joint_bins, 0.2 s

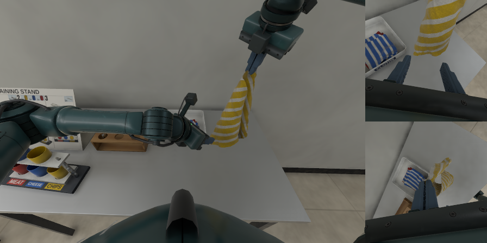R joints 121 42 -95 98 96 -94 -77, 505 -198 425, 35 -6 -93, -71 -67 -22, 2. L joints 80 27 -89 123 -137 59 55, 419 -68 239, 47 -58 -67, -78 -63 0, 60. Torso joints 499. Base. Head 0 43. Camera 112 0 582, 73 0 -68, 0 -100 0

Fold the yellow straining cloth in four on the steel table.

129 132 126 130 130 133 114 0 127 130 128 127 129 125 125 133 129 128 128 128 128 128
